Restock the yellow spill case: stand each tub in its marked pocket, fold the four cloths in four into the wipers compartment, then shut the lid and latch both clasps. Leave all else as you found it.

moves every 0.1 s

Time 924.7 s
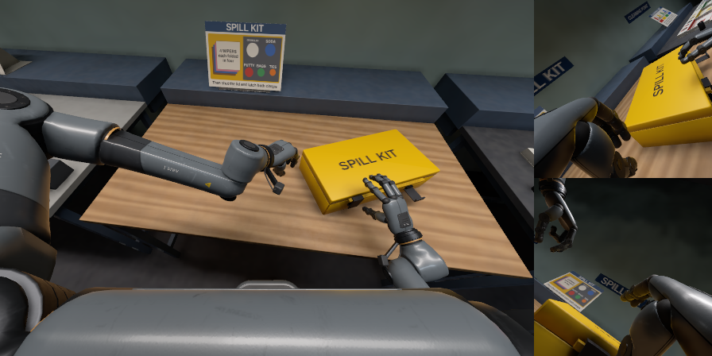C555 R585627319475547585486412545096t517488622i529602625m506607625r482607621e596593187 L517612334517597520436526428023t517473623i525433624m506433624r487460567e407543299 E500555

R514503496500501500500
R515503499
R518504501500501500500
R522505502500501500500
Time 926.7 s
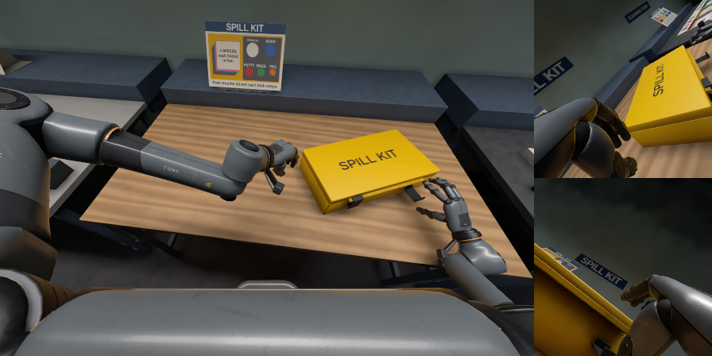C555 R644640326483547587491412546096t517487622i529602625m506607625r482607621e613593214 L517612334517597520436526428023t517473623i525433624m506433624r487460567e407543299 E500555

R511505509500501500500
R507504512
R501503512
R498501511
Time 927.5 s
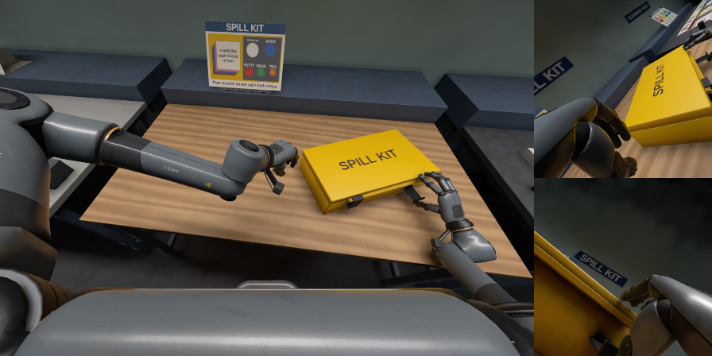C555 R645642334484547587491412546096t517487622i529602625m506607625r482607621e613596224 L517612334517597520436526428023t517473623i525433624m506433624r487460567e407543299 E500555

R499499504
hold
hold
hold
R500500501
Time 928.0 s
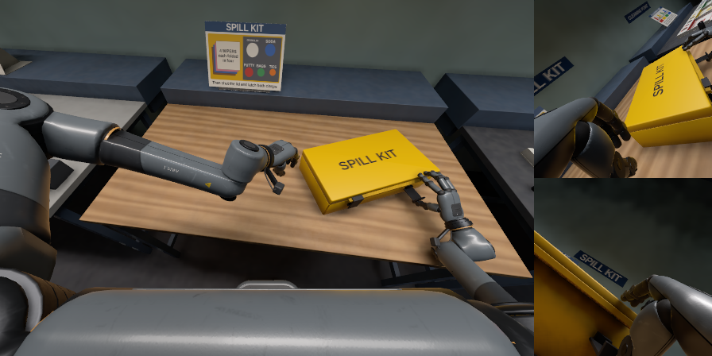C555 R645642335484547587491412546096t517487621i529602625m506607625r482607621e613596224 L517612334517597520436526428023t517473623i525433624m506433624r487460567e407543299 E500555

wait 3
Rt500501500
hold
Rt500501500
hold
Rt500502500
Rt500503500
Rt500504501
hold
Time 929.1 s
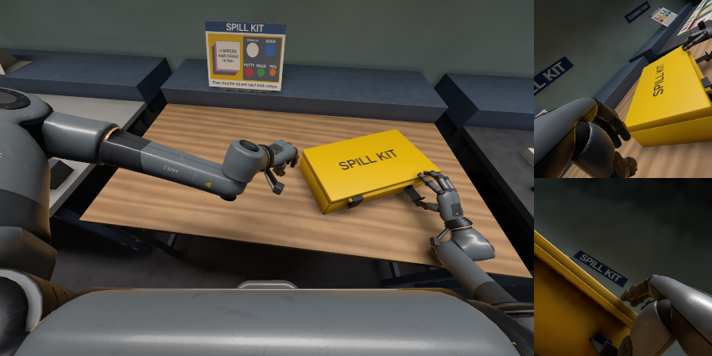C555 R645642335484547587491412546096t517490621i529602625m506607625r482607621e613596225 L517612334517597520436526428023t517473623i525433624m506433624r487460567e407543299 E500555

hold
hold
hold
hold
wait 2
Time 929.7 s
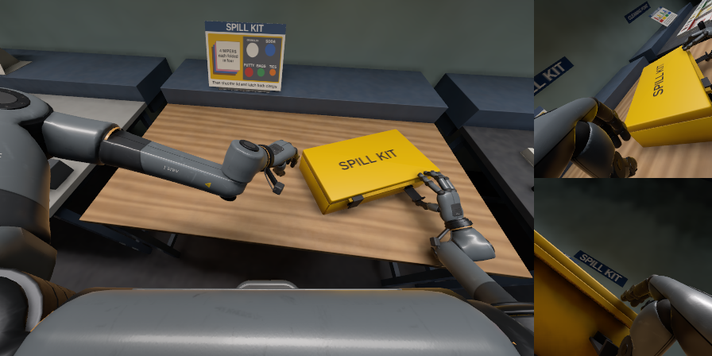C555 R645642335484547587491412546096t517491622i529603625m506607625r482607621e613596225 L517612334517597520436526428023t517473623i525433624m506433624r487460567e407543299 E500555

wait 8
Rt501502500
hold
hold
Rt500501501
hold
hold
hold
Rt500501500
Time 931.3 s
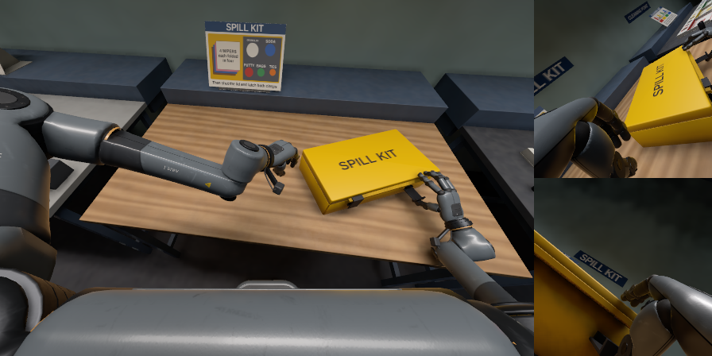C555 R645642335484547587491412546096t518491622i529603624m506607625r482607621e613596225 L517612334517597520436526428023t517473623i525433624m506433624r487460567e407543299 E500555

R499498501
R499496501
R498493501
R498491502
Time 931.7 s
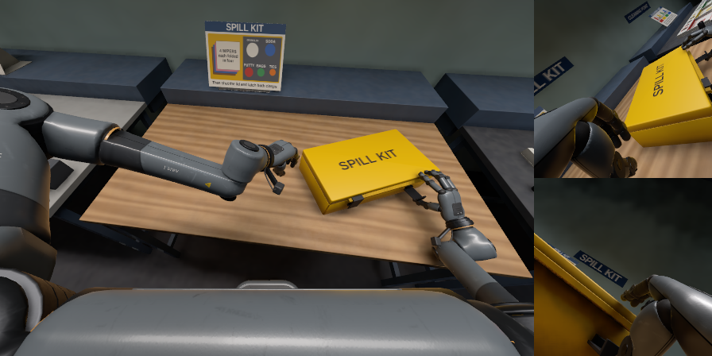C555 R645641335484547587491412546096t517491622i529603624m506607625r482607621e613595223 L517612334517597520436526428023t517473623i525433624m506433624r487460567e407543299 E500555

R498490502
R499490502
R499489501
R499489501
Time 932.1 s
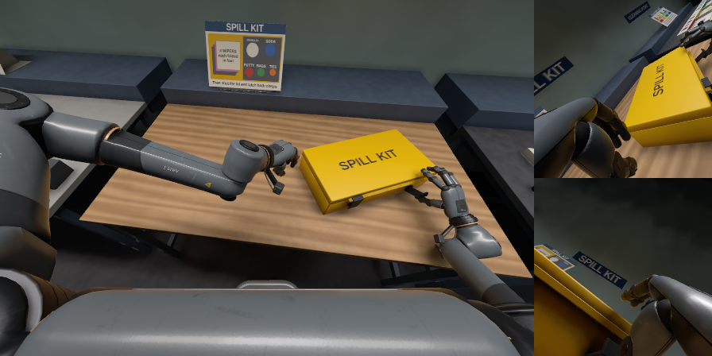C555 R645636336484547587491412546096t517491622i529603624m506607625r482607621e614594221 L517612334517597520436526428023t517473623i525433624m506433624r487460567e407543299 E500555

R499489502
R499489503
R499490503
R499490503
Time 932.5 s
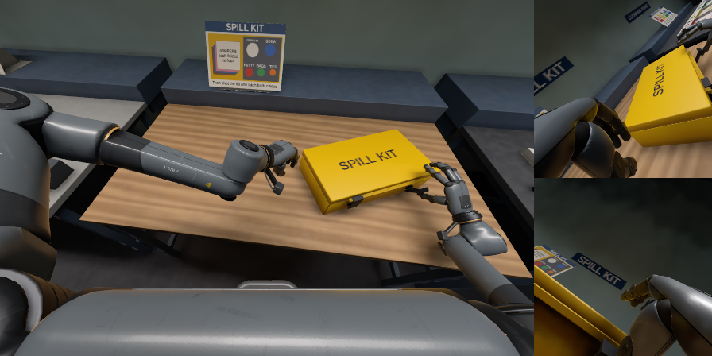C555 R644632337484547587491412546096t517491622i529603624m506607625r482607621e615592219 L517612334517597520436526428023t517473623i525433624m506433624r487460567e407543299 E500555

R499490504
R498491505
R498492505
R498494505
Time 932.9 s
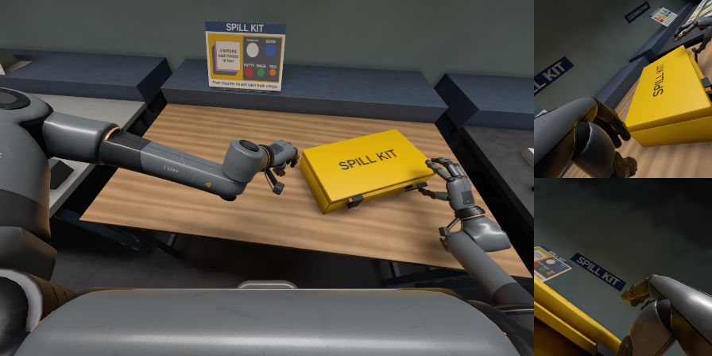C555 R644628339484547587491412546096t517491622i529604624m506607625r482607621e616591219 L517612334517597520436526428023t517473623i525433624m506433624r487460567e407543299 E500555

R498495505
R498495506
R499496505
R499497504t500498500
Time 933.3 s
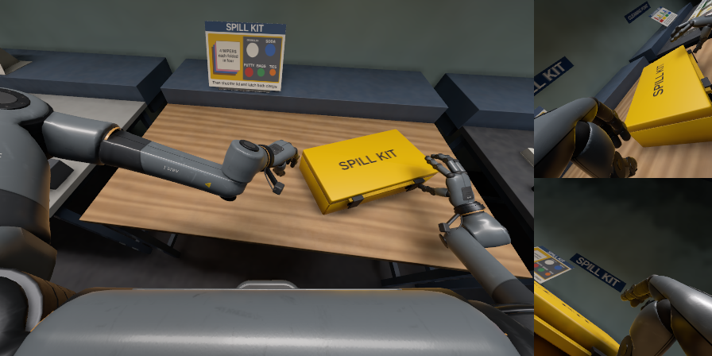C555 R643626341484547587491412546096t517491622i529604624m506607625r482607621e616591220 L517612334517597520436526428023t517473623i525433624m506433624r487460567e407543299 E500555

R499498503t500496500
R499499503
R499499503t500498499
hold
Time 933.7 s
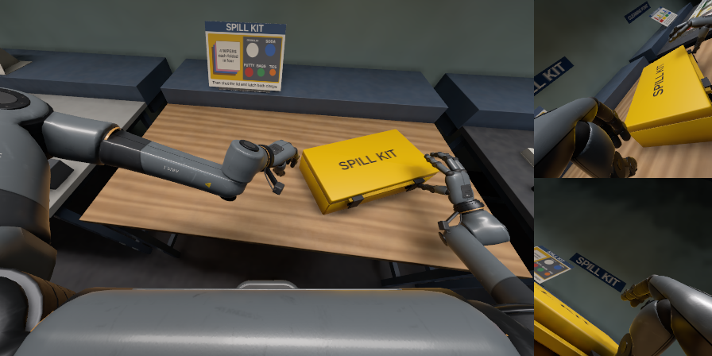C555 R643626342484547587491412546096t517487622i529604624m506607625r482607621e616591220 L517612334517597520436526428023t517473623i525433624m506433624r487460567e407543299 E500555

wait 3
Rt500502501
Rt500503501
Rt500504501
Rt500504501
Rt500505501
R499500501500500500500
Rt500505501
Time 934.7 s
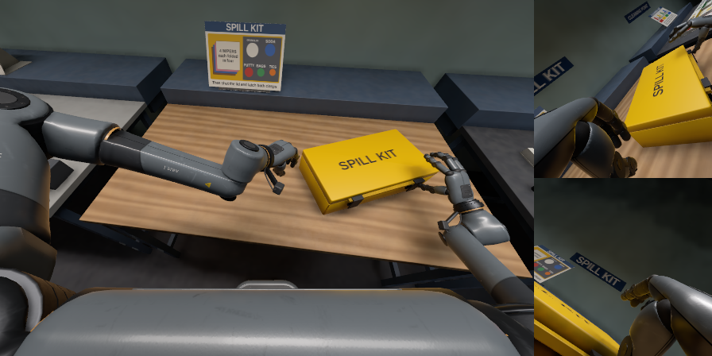C555 R643626342484547587491412546096t517489622i529604624m506607625r482607621e616591220 L517612334517597520436526428023t517473623i525433624m506433624r487460567e407543300 E500555

R499499501
Rt500504501
Rt500503500
hold
hold
hold
Rt501502501
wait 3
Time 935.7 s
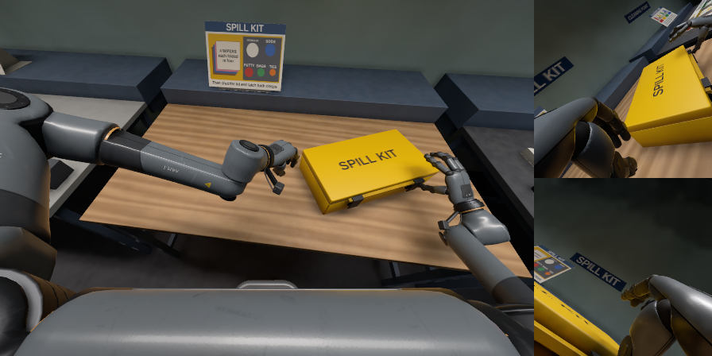C555 R643626342484547587491412546096t517489622i529604624m506607625r482607621e616591220 L517612334517597520436526428023t517473623i525433624m506433624r487460567e407543300 E500555

L500500500
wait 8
Rt501502500
hold
R500500500 L499500500t500506500i501494500m500494500
R501499496t502503501 L497499500t500511500i501489500m500489500
R502498492 L496499499t500516500i501485500m500485500
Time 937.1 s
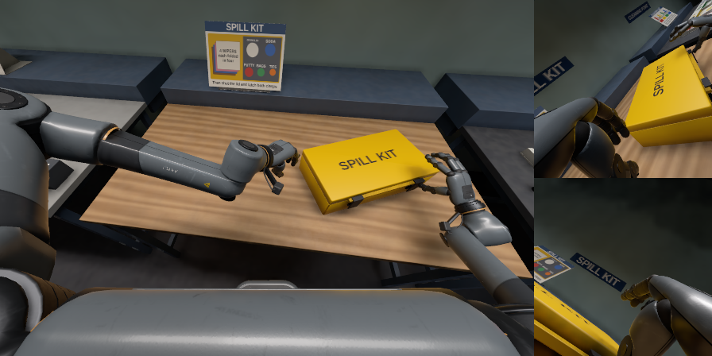C555 R643625341484547587491412546096t518491622i529604624m506607625r482607621e616590219 L516611334517597520436526428039t517481623i526425624m506425625r487460567e406543299 E500555

R502499489t500500501 L495498498t500517500i502484500m500483500
R503499486t499497500 L493498497t500518500i502483500m500483500
R503498485499500500500t498496499 L492498497t500518500i502483500m500483500
R503496486 L491497496t500517499i502484500m500483500
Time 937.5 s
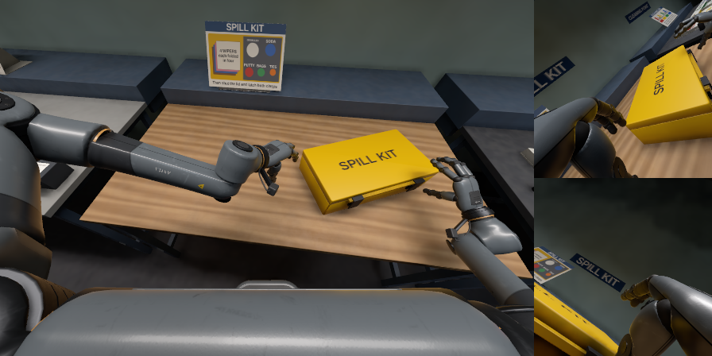C555 R644625335484548586491412547096t517489622i529604624m506607625r482607621e616589215 L513611333517597520436526428085t517504624i528402625m506403625r487460567e404542297 E500555

R501496486498500500500 L489496496500499500500t500512498i501489499m500487500
R500495486497500499500t500499500 L488497496e491495492
R499493486497500499500 L488497495e492493492
R499493486497500499500 L487496495
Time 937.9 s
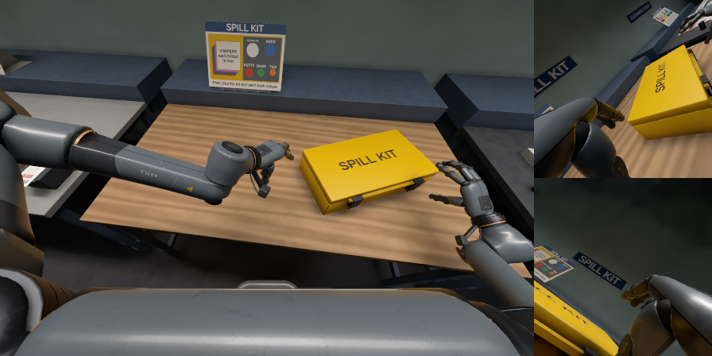C555 R645623330484551585490414550096t517487622i529604624m506607625r482607621e617585209 L509609331517596520437526427096t517512622i529394624m506393625r487460567e400540294 E500555

R498492485496500499500 L487496495500499500500
R497490484495500499500 L487497496
R497488482494500500500 L487496496
R497488481493500499500 L487496496
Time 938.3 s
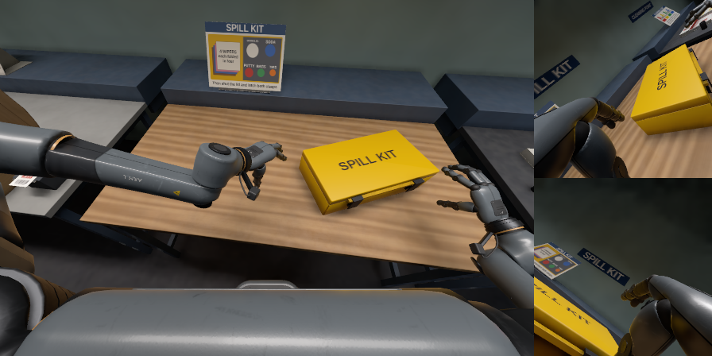C555 R644619322485558580489419557096t517487622i529604624m506607625r482607621e617578201 L502608329517596520438526426096t517513622i529394624m506393625r487460567e395539289 E500555

R496488480493500499500 L488496495500499500500
R495488480494500499500 L489497496
R496488481494499499500 L491498497
R496489483494499499500 L492498497
